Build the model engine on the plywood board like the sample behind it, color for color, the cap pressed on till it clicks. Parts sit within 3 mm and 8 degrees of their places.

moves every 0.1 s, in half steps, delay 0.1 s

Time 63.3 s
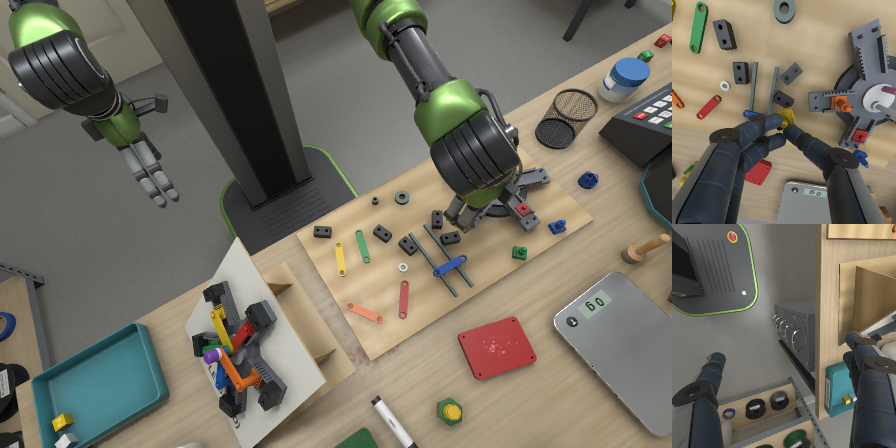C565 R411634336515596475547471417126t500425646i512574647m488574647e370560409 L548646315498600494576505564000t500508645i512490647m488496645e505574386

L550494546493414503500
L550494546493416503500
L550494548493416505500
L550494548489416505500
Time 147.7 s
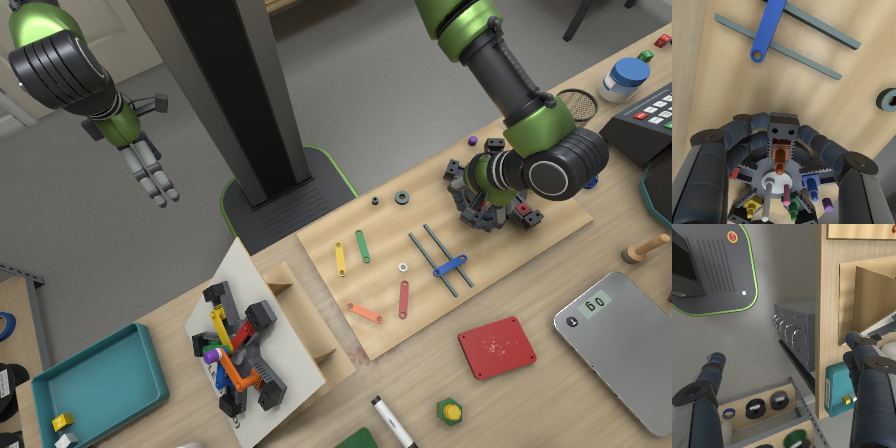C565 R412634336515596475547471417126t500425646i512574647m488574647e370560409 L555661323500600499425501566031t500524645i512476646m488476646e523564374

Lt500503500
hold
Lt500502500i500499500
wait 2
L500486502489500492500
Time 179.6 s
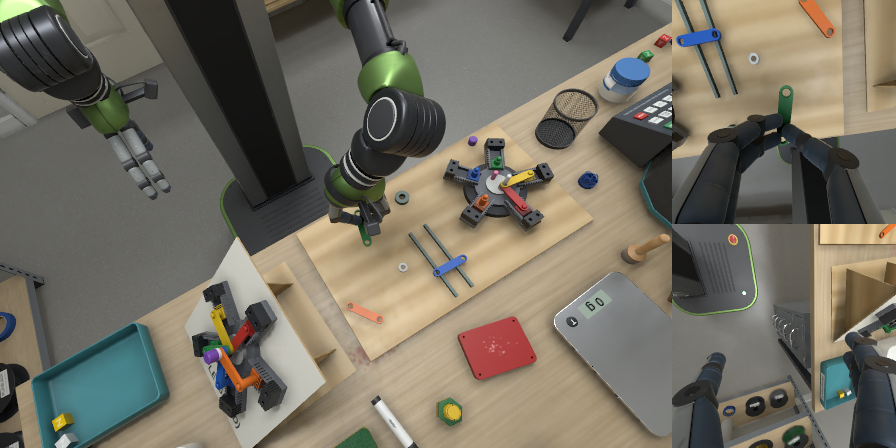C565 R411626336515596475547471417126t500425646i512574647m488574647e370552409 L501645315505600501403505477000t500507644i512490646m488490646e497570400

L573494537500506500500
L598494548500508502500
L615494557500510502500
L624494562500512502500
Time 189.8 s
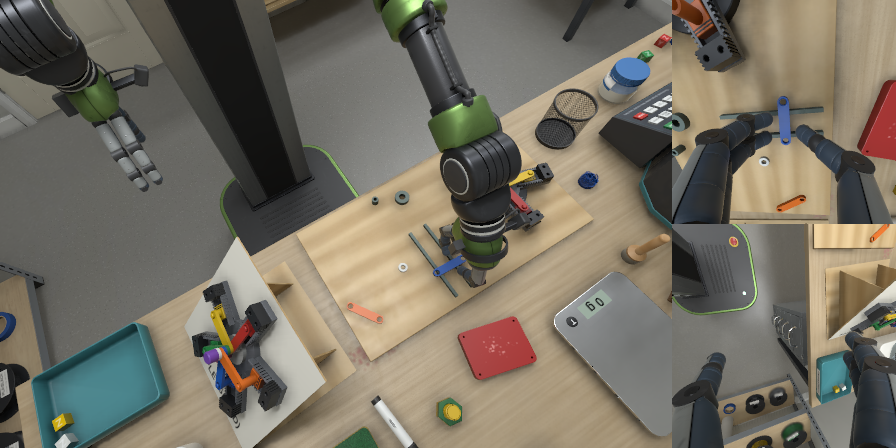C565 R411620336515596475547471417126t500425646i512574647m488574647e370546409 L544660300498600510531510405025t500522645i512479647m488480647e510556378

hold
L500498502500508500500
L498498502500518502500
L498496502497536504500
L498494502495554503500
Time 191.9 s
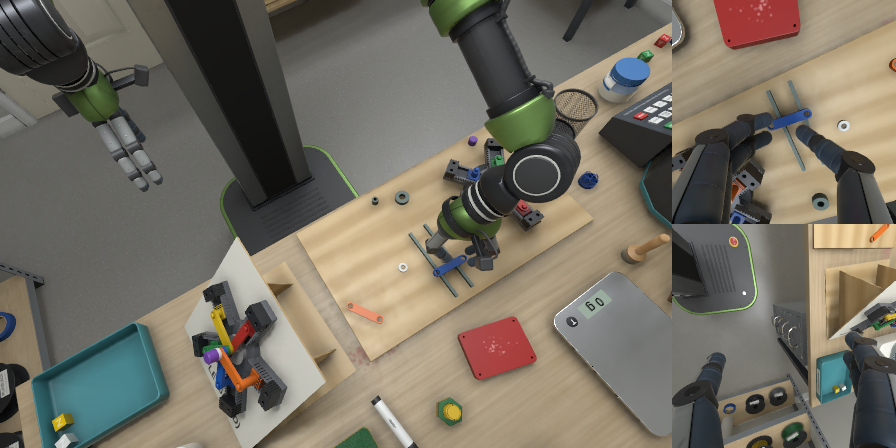C565 R411620335515596475547471417126t500425646i512574647m488574647e370546409 L544655300508599485400509504025t500522645i512479647m488480647e521547367

L498490502501588480500
L498490502503588480500
L498490502505588480500
L498490502507588481500
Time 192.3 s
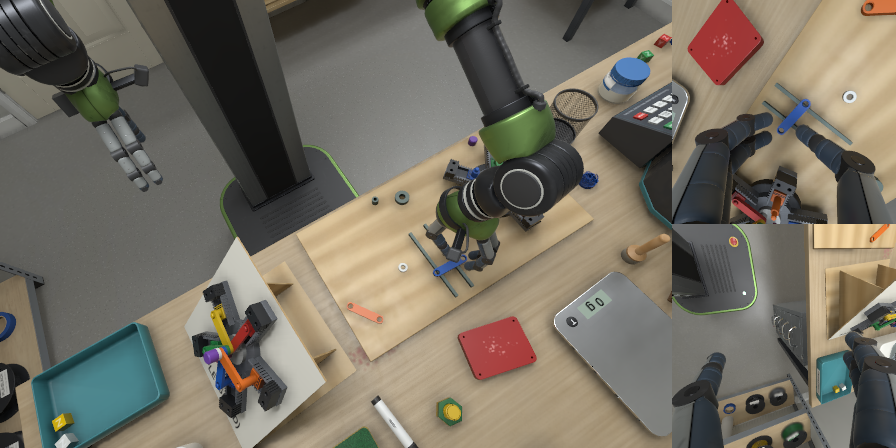C565 R411620335515596475547471417126t500425646i512574647m488574647e370546409 L544654300510598480417519552025t500522645i512479647m488480647e520546364

L498490502509586481500
L498490502511586481500
L498490502510586483500
L498490502512588484500
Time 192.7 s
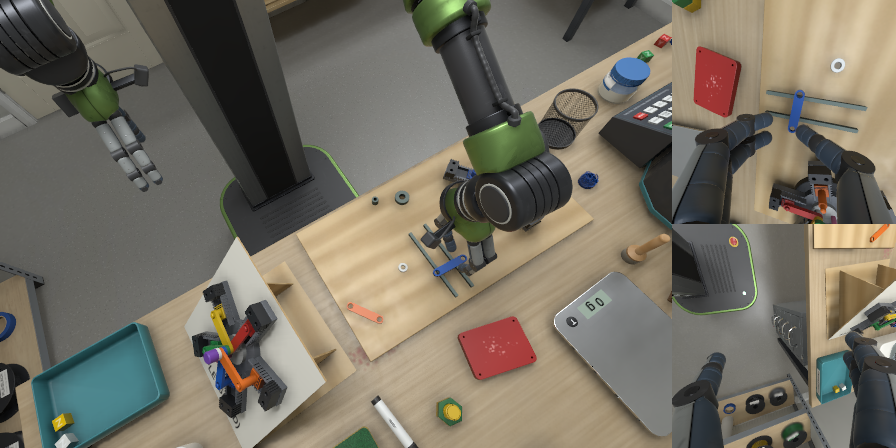C565 R411620335515596475547471417126t500425646i512574647m488574647e370546409 L544652300510597479454523586025t500522645i512479647m488480647e517544361

L498490502514588486500
L500490500518588486500
L500490500518588488500
L500490500518588490500
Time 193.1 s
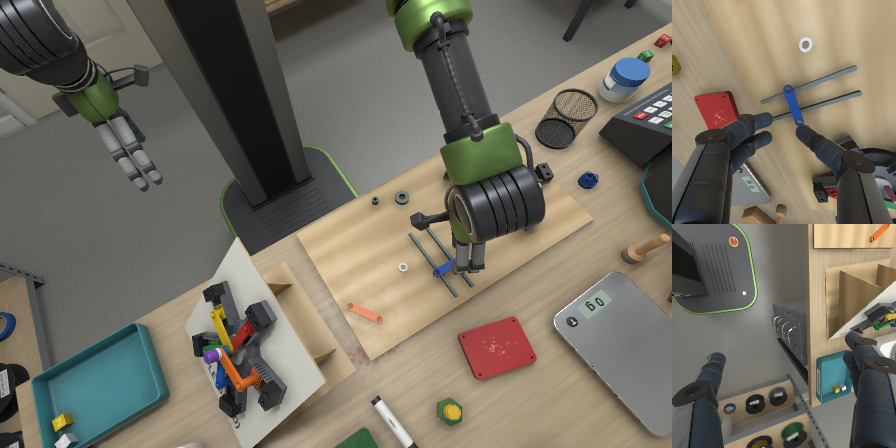C565 R411620336515596475547471417126t500425646i512574647m488574647e370546409 L543651300508598482504518598025t500522645i512479647m488480647e514544359

L498490502519588493500
L500490502519588495500
L498490500519588497500
L500492502516588498500
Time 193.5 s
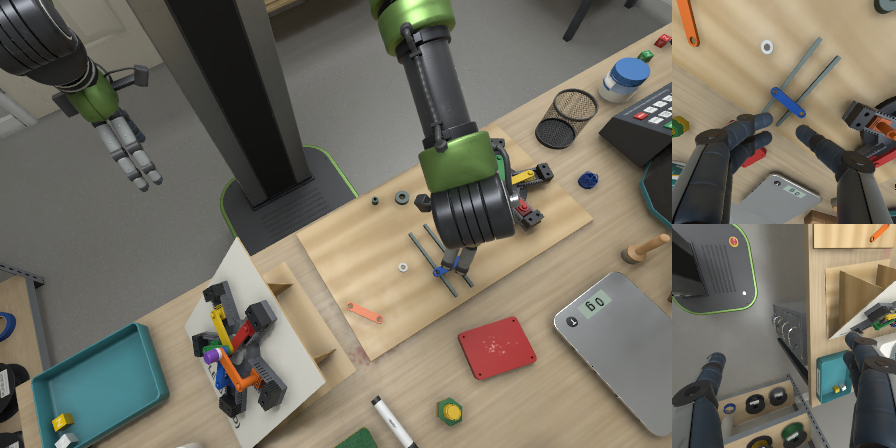C565 R411620335515596475547471417126t500425646i512574647m488574647e370546409 L543650300505599489552507585025t500522645i512479647m488480647e510545359

L500490500514590500500
L500492502512590500500
L500490500512590502500
L500490502510590503500
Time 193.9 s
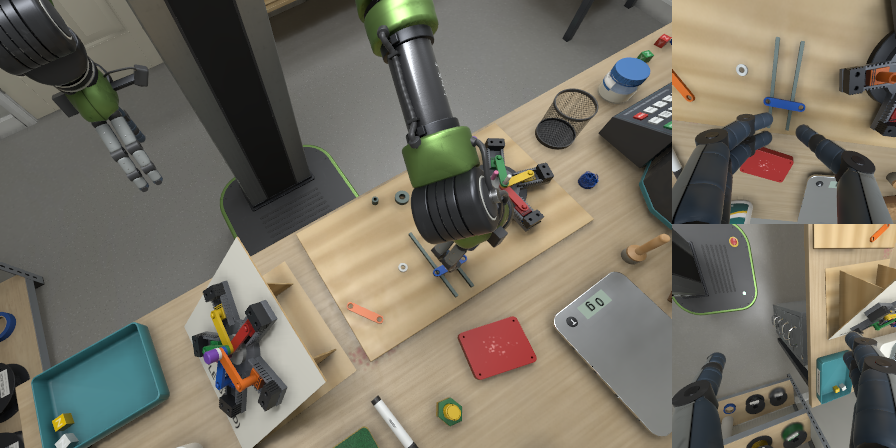C565 R411620335515596475547471417126t500425646i512574647m488574647e370546409 L543648299501600497587500549025t500522645i512479647m488480647e507549365

L500490502509590505500
L500492502509590507500
L500492500509590507500
L500492500507588509500
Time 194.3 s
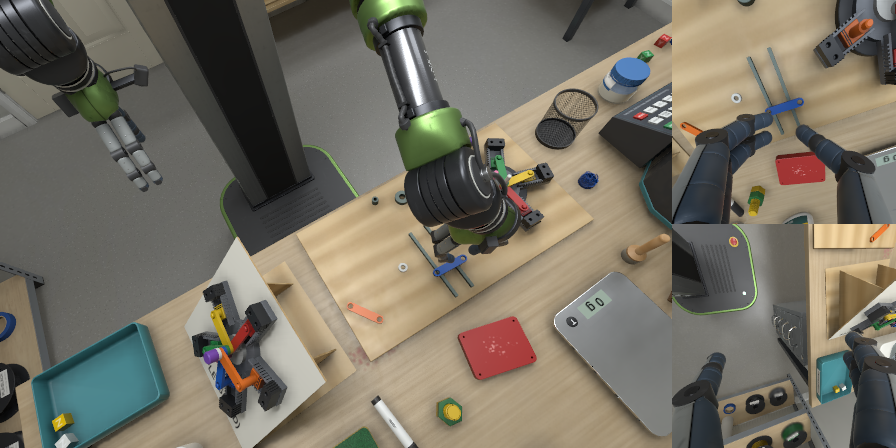C565 R411620336515596475547471417126t500425646i512574647m488574647e370546409 L543647299498600503600502499025t500522645i512479647m488480647e505554373

L500490500505588509500
L500490502503588510500
L500490502501584508500
L500492502497576508500
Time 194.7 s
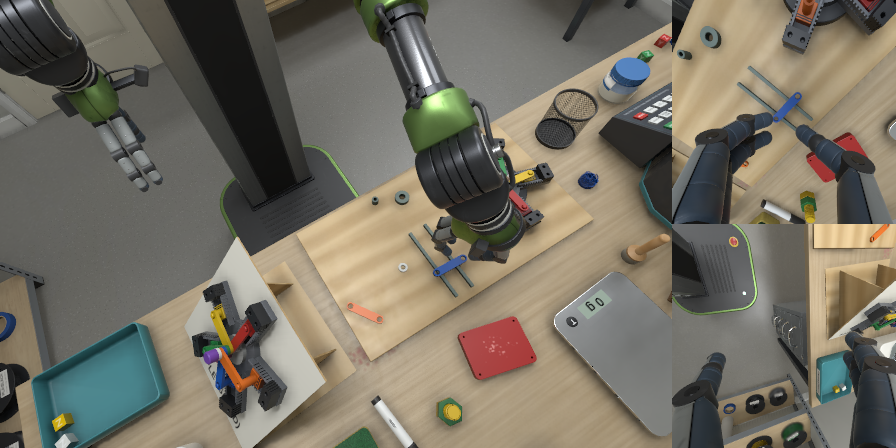C565 R411620335515596475547471417126t500425646i512574647m488574647e370546409 L543646299496599509587508451025t500522645i512479647m488480647e505557379

L502494502497552506500
hold
hold
hold
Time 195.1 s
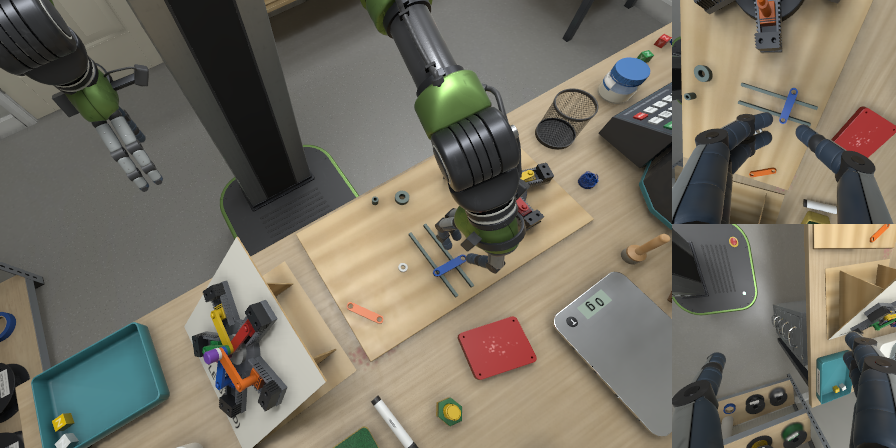C565 R411620336515596475547471417126t500425646i512574647m488574647e370546409 L543645299495599510565511425025t500522645i512479647m488480647e505559383

hold
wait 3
L499498504
hold
hold
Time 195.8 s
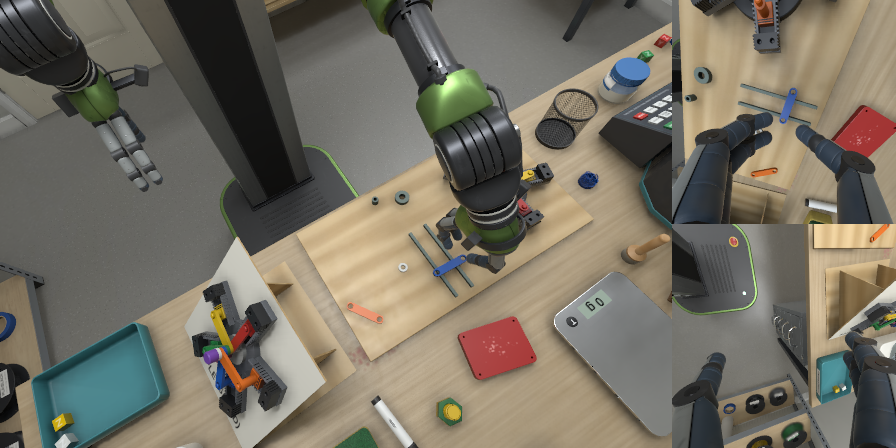C565 R411620335515596475547471417126t500425646i512574647m488574647e370546409 L543645299495599510564511424025t500522645i512479647m488480647e505559383

hold
L498498502500508500500
L498498502500514500500
L500498502498514500500
hold
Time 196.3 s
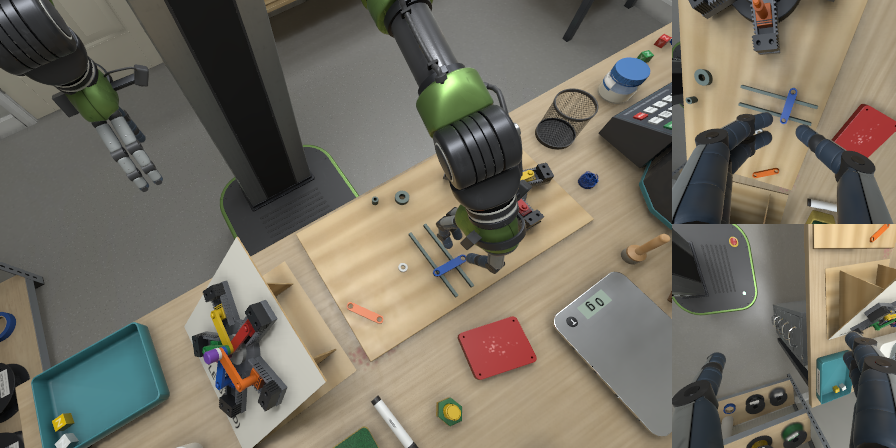C565 R411620335515596475547471417126t500425646i512574647m488574647e370546409 L543645300496599510562511422025t500522645i512479647m488480647e505559384

hold
hold
hold
R500504502 L498504502
R500518502e500518500 L498516502e500518498
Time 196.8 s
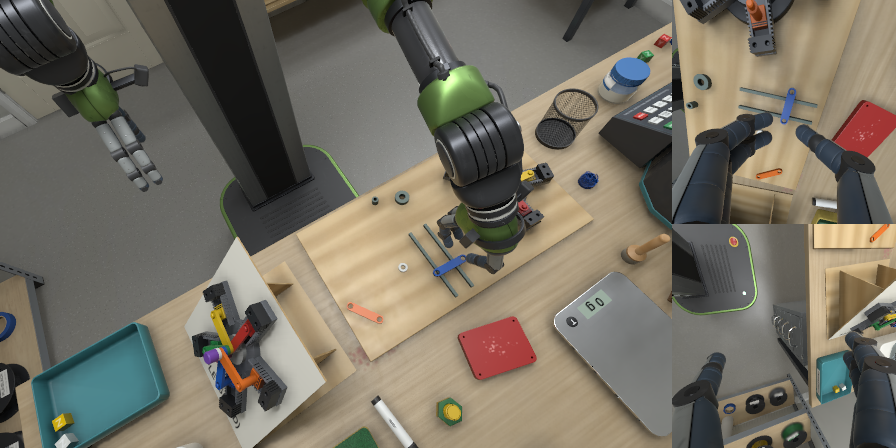C565 R411620335515596475547471417126t500425646i512574647m488574647e370546409 L543645300496599510559510420025t500522645i512479647m488480647e505559384

R500536502e500536500 L498534502e500534498
R500552502e500550500 L500552502e503548496
R500560502e500554498 L500562502e503552494
R500558502e500554500 L500558502e503552496
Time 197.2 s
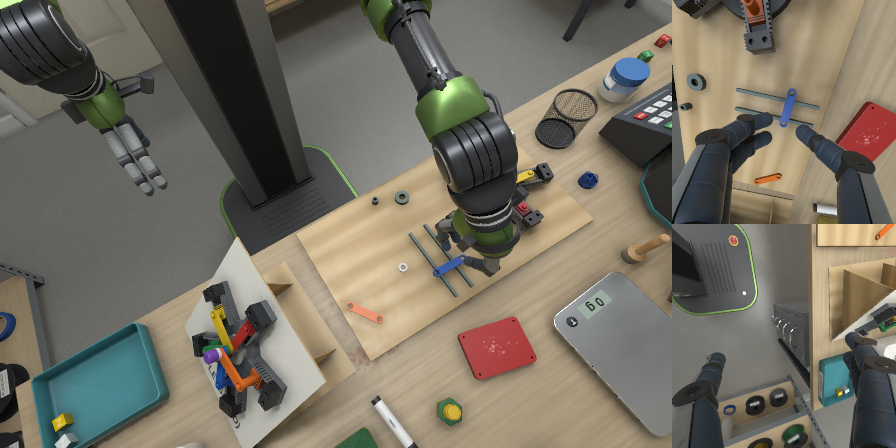C565 R411625336515596475547471417126t500425646i512574647m488574647e370550409 L543650300496599510559510420025t500522645i512479647m488480647e505563384

R500552502e500554500 L500552502e500554500
R500538502e500550502 L500536502e499554504
hold
hold
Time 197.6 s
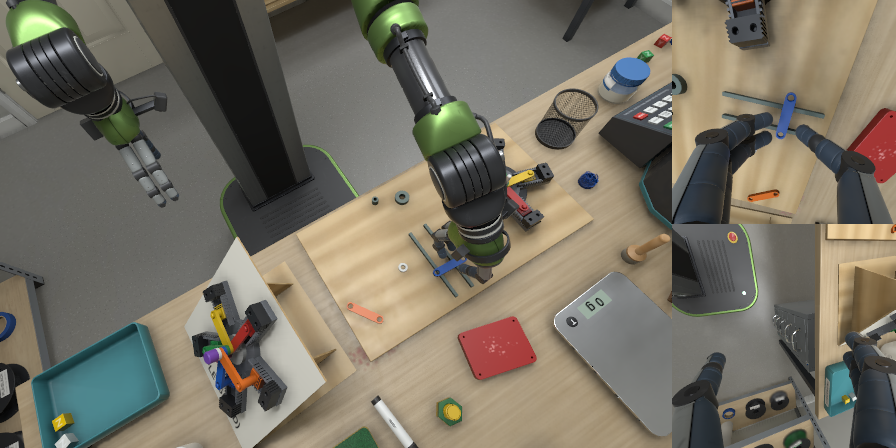C565 R412634336515596475547471417126t500425646i512574647m488574647e370559409 L543659300496599510559510420025t500522645i512479647m488480647e505572384

hold
hold
hold
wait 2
L498504502496500499500
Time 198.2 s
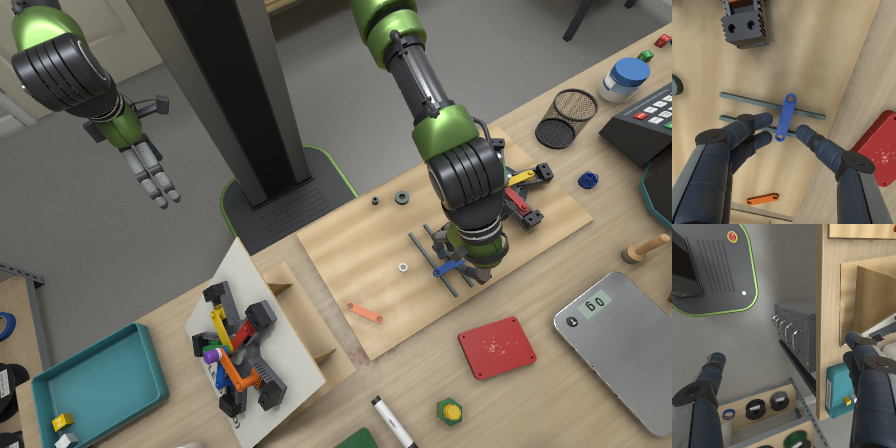C565 R412635336515596475547471417126t500425646i512574647m488574647e370561409 L543660300496599510559510420025t500522645i512479647m488480647e505574384

L497508504492500499500
L497520506490500499500
L499528506492500499500
L499530506
